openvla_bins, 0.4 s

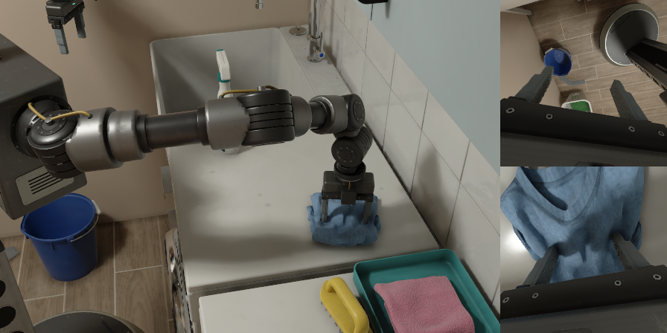R 222 119 1443, 2 79 61, 100 4 -9, 83. L -476 -337 1657, 3 80 60, -26 59 -77, 88. Base. Camera 995, -3 -80 -61

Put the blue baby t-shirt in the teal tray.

155 132 122 127 100 107 193 128 128 128 128 128 128 204 128 128 128
